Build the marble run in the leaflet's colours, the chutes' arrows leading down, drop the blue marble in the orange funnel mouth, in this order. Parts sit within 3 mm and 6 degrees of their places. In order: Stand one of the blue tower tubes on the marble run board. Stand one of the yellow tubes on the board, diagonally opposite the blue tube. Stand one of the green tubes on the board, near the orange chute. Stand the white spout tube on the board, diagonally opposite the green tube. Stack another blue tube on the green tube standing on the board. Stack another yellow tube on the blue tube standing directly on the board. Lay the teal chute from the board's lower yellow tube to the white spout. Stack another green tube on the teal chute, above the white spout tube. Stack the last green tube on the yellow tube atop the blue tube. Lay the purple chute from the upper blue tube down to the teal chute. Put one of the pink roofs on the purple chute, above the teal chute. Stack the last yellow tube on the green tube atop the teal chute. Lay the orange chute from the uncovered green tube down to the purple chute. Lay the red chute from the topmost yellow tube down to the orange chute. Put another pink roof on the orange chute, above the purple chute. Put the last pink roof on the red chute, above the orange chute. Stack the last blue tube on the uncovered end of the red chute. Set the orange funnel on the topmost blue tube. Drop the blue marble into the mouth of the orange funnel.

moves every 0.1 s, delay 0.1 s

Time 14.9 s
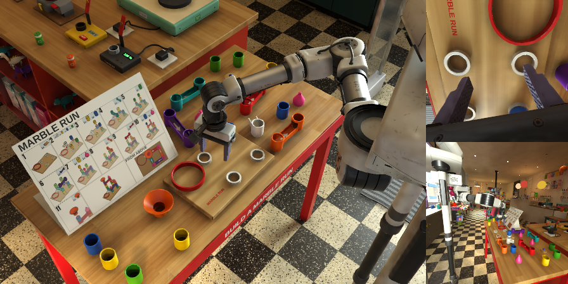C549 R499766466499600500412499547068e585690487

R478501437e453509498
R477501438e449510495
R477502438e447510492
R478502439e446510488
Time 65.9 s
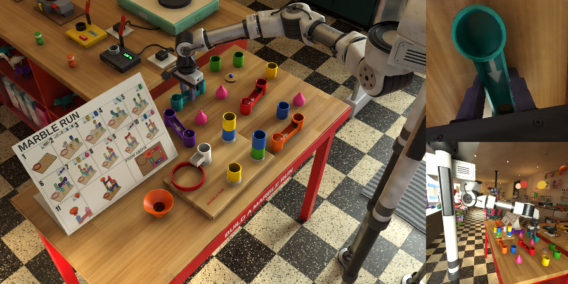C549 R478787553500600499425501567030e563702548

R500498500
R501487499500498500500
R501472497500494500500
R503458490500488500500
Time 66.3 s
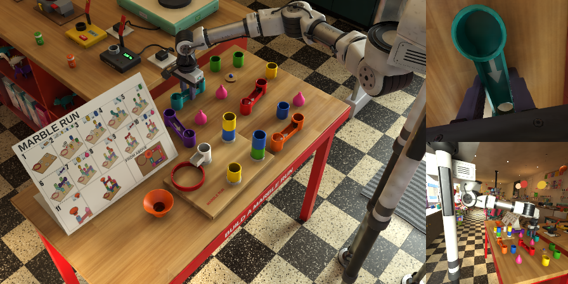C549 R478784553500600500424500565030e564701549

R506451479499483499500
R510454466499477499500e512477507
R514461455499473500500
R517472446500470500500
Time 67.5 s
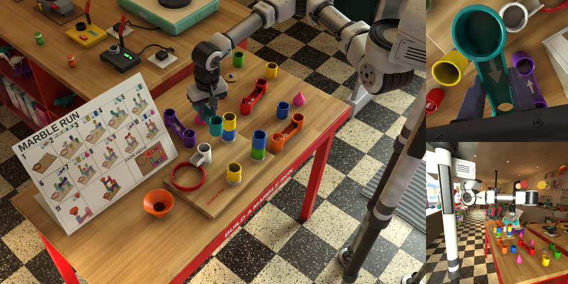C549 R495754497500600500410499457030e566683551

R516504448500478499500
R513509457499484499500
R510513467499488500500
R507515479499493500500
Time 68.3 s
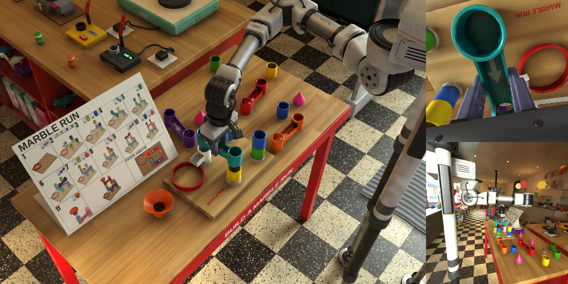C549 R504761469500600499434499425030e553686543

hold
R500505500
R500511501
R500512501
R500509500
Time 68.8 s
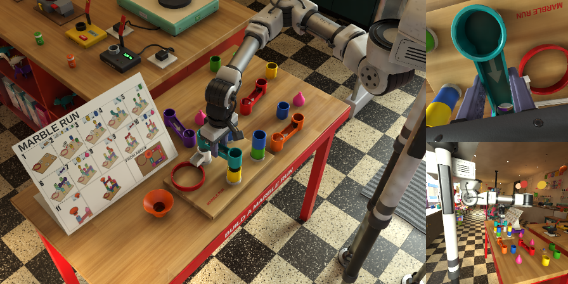C549 R504763469500600499434499425030e553687543

R500506500
R500505500
R500505500
R500505500
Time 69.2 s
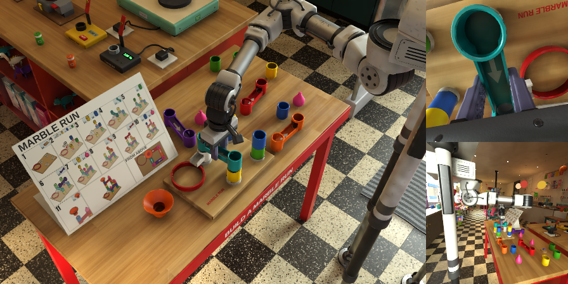C549 R504766469500600499434499425030e553689543

R500504500
R500503500
R500502500
hold
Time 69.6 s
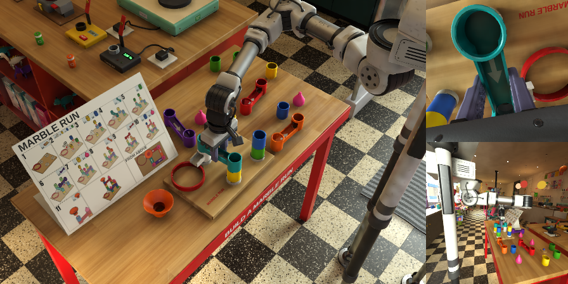C549 R504768469499600499434499425030e553690543

hold
R500500500
hold
hold
hold
R500500500500500500538
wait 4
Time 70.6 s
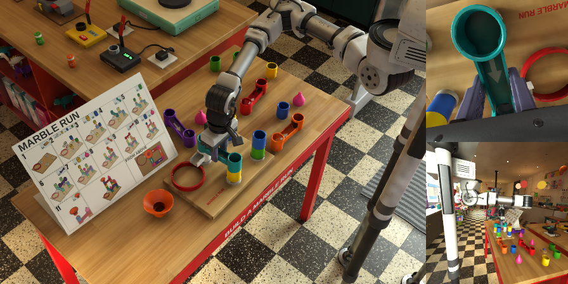C549 R504768469499600499434499425038e553690543

hold
hold
hold
R500495500
R500483500
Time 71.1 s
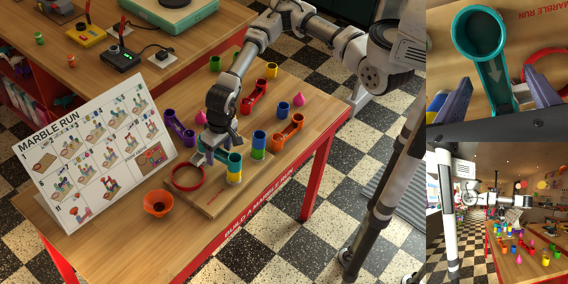C549 R504768469499600499434499425068e553690543

R500470504500501500500
R502461515500502500500
R505462530500504500500
R508475547500506499500
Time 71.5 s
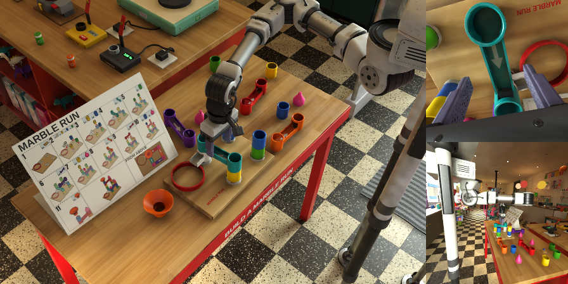C549 R504760470499600499433499425068e555683545

R510489560500508499500
R510499566500510500500e553500524
R510503566500511500500
R510505566500511500500
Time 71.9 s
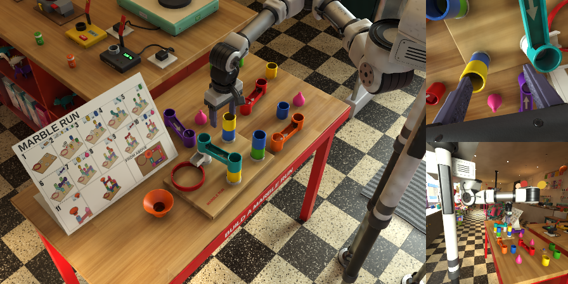C549 R508751494499600499425499434068e574679554

R511506566500511500500
R511506566500512500500
R511506565501513499500
R510506565501513499500
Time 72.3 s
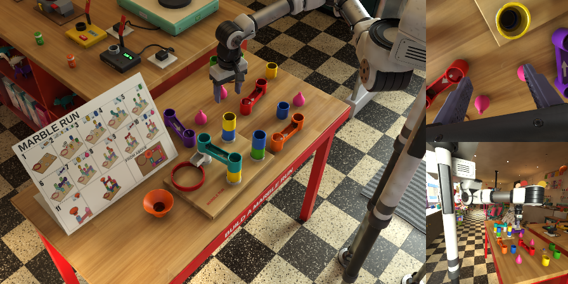C549 R512753522499600499415499447068e593680559

R510506566501513500500
R511506566500513500500e522506501
R511506566500513500500e518509501
R510506565501513500500
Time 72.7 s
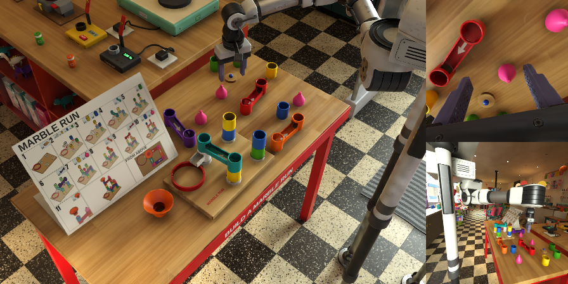C549 R516756549500600499407500464068e604681560

R510506565501512500500
R511509565501511500500
R510510564501510500500
R509513559501509500500
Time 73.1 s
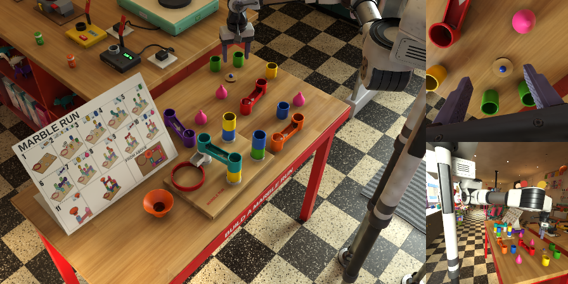C549 R520759576500600499402500481068e607684561

R508515552501507500500
R506518541501505500500
R503520529500504500500
R501519517
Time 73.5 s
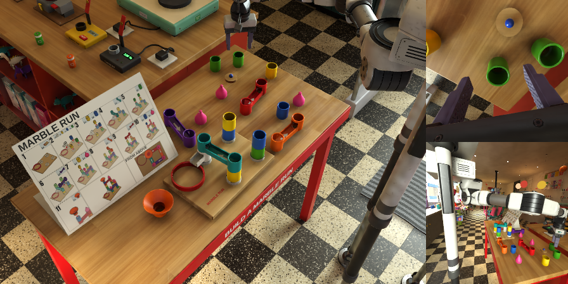C549 R524765598501600499400500491068e603689560

R500515508501501500500
R500508503
hold
hold
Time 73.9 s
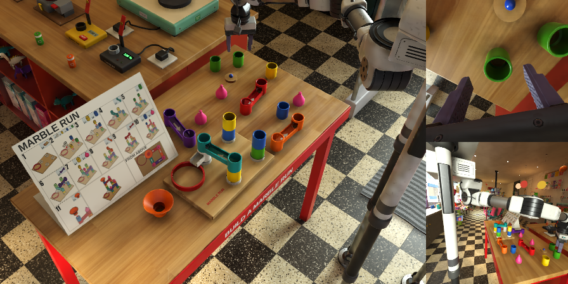C549 R525772603501600499400501494068e600692560

R499511499500500501500
R499523500
R500529500
R499527500
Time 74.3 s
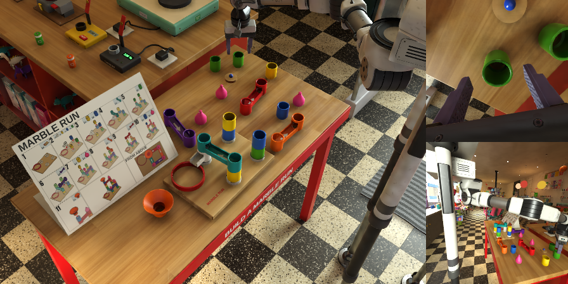C549 R524776602500600499400500494068e600695560

R500521499
R500513500
R501506500
R500502500
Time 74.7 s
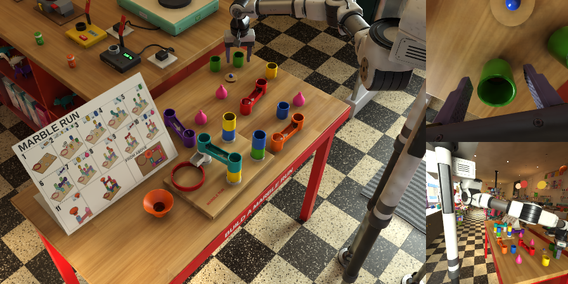C549 R524785602500600499400500494068e598700559

hold
hold
R500500500500500500460
R500500500500500500460
R500500500500500500460
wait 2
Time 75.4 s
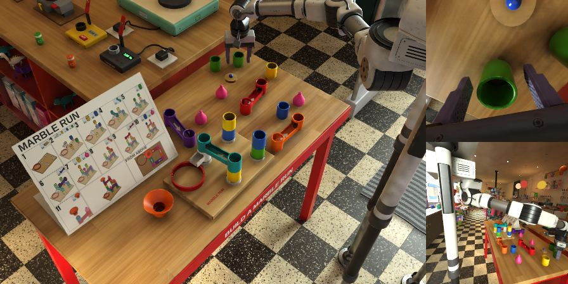C549 R524786602500600499400500494068e598700559

R500500500500500500460
R500500500500500500460
R500500500500500500490
R500497500500500500490
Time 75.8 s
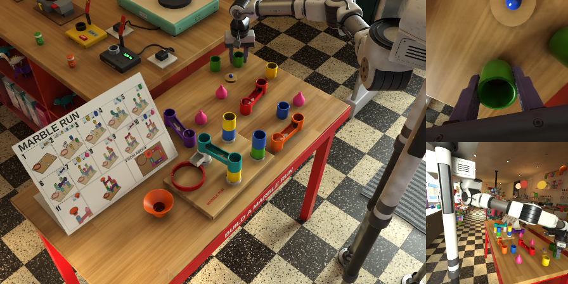C549 R524786602500600499400500494041e598700559

R500486497500500500490
R498473493
R494464479
R490462464
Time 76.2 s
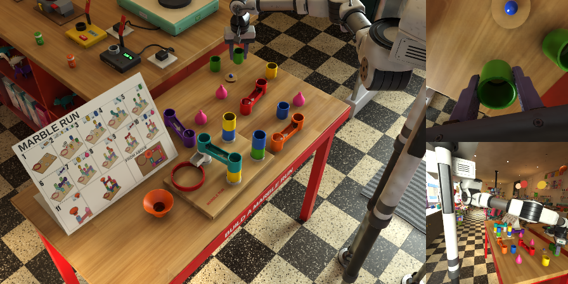C549 R524780601500600499400500494041e600697560

R488467450
R485473443
R484480438e500488501
R483484437e495493500
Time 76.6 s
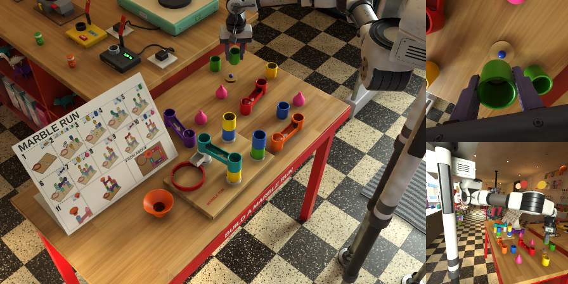C549 R519766583499600500400499494041e604687561

R483487436
R483487436
R483489435
R483489436
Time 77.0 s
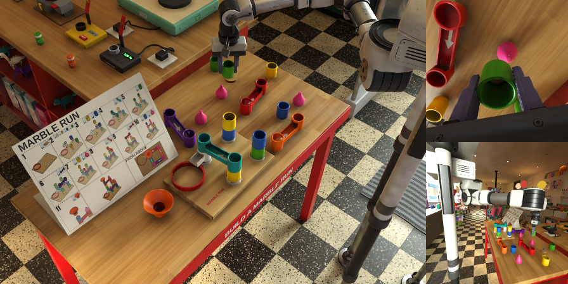C549 R512759554500600500400499494041e601684560

R483488436
R483488436
R484488436
R484488437
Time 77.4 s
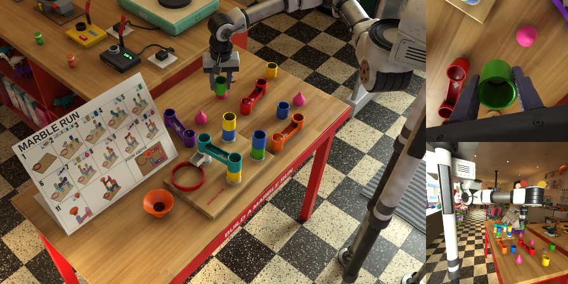C549 R505754527500600500400500494041e590681559

R483488437e461499489
R483489437
R484491440
R486492445
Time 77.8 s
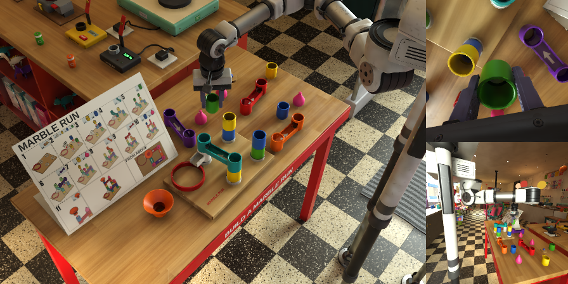C549 R498749501500600500400500494041e573679554

R488495452
R490498461
R492502472
R495504481
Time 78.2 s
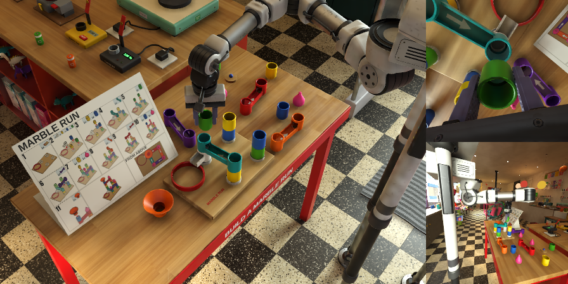C549 R494747483500600500400500494041e558678546

R497504491
R499501497
R500500500
hold
R500501500
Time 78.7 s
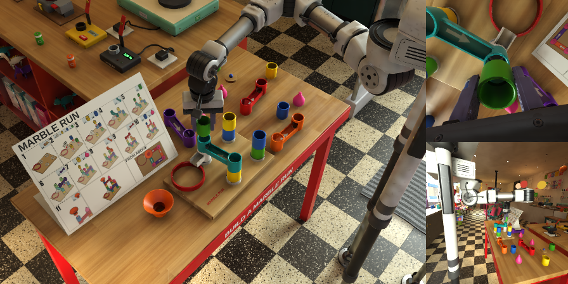C549 R493748479500600499400500494041e554679544

R500506500
R501510500
R501511500
R500509500
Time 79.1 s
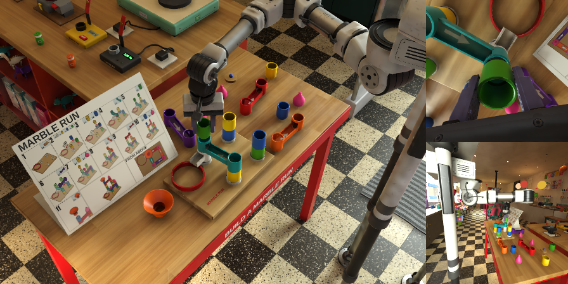C549 R493751479500600499400500494041e554680544

R500507500
R500506500
R500505500
R500505500
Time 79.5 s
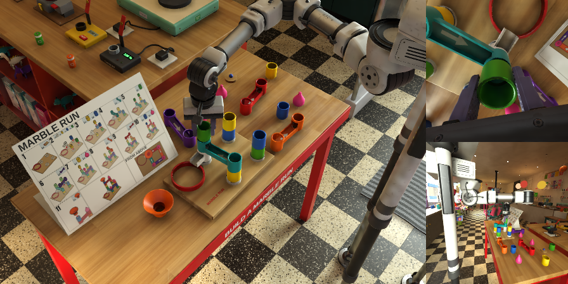C549 R493754479500600500400500494041e554682544

R500504500
R500503500
R500502500
hold
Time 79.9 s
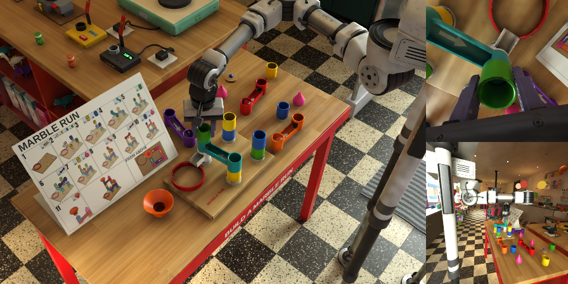C549 R493755479500600499400500494041e554682544

hold
R500501500500500500527
hold
hold
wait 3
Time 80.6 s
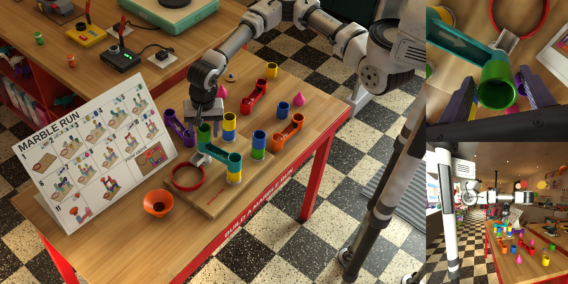C549 R493756479500600499400500494066e554683544

hold
hold
R500492500
R500478500
R501472511
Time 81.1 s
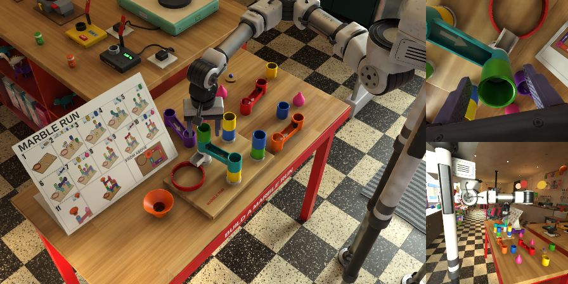C549 R493754479500600500400500494068e554682544

R503478530
R504490550
R504502562
R505509566
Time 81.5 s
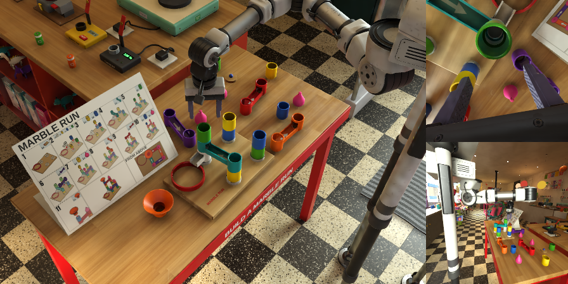C549 R494746494500600500400500494068e562677548

R506513567
R506514568e532511513
R506514568
R505514568
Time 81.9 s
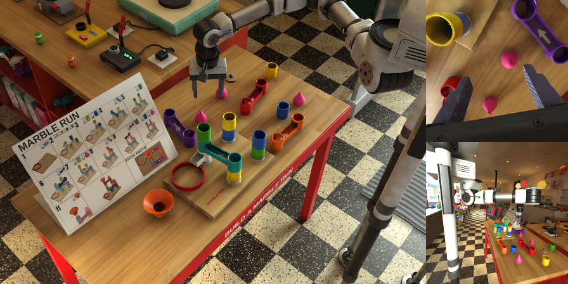C549 R496752521500600499400500494068e577680555

R505514567
R506514567
R506514567
R505514567
